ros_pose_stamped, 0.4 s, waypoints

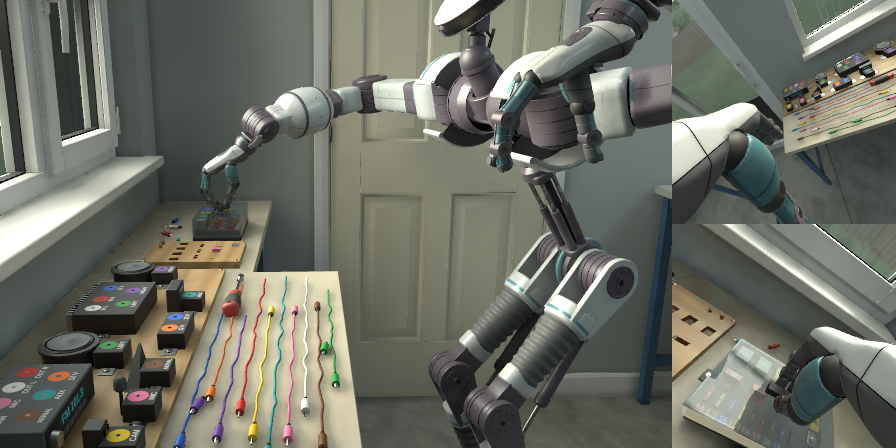R 654 -514 86, 1 1 -100, 97 -26 1, 9, tips 21 43 153, 29 71 154, 5 72 154. L 360 583 369, 0 0 -100, -100 0 0, 119, tips 22 14 152, 30 -130 154, 6 -130 154. Base. Camera 872 1303 487, -29 -93 -25, -96 29 0
right_pose: {position: {x: 0.6541, y: -0.5139, z: 0.0858}, orientation: {x: -0.794, y: -0.608, z: -0.007, w: 0.001}}
right_gripper: {position: 0.0085}
right_thumb: {thumb_x: 0.0210, thumb_y: 0.0428, thumb_z: 0.1526}
right_index: {index_x: 0.0293, index_y: 0.0714, index_z: 0.1542}
right_middle: {middle_x: 0.0055, middle_y: 0.0721, middle_z: 0.1538}
left_pose: {position: {x: 0.3596, y: 0.5835, z: 0.3691}, orientation: {x: 0.706, y: -0.708, z: 0.002, w: 0.001}}
left_gripper: {position: 0.1190}
left_thumb: {thumb_x: 0.0215, thumb_y: 0.0136, thumb_z: 0.1519}
left_index: {index_x: 0.0299, index_y: -0.1297, index_z: 0.1536}
left_middle: {middle_x: 0.0058, middle_y: -0.1302, middle_z: 0.1545}
base: {forward: 0.0000, left: 0.0000, turn_left: 0.000}

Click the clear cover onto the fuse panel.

right_pose: {position: {x: 0.6548, y: -0.5150, z: 0.0649}, orientation: {x: -0.794, y: -0.608, z: -0.005, w: 0.001}}
right_gripper: {position: 0.0000}
right_thumb: {thumb_x: 0.0240, thumb_y: 0.0671, thumb_z: 0.1440}
right_index: {index_x: 0.0293, index_y: 0.0546, index_z: 0.1482}
right_middle: {middle_x: 0.0065, middle_y: 0.0643, middle_z: 0.1508}
left_pose: {position: {x: 0.3619, y: 0.5819, z: 0.3693}, orientation: {x: 0.706, y: -0.709, z: 0.001, w: 0.002}}
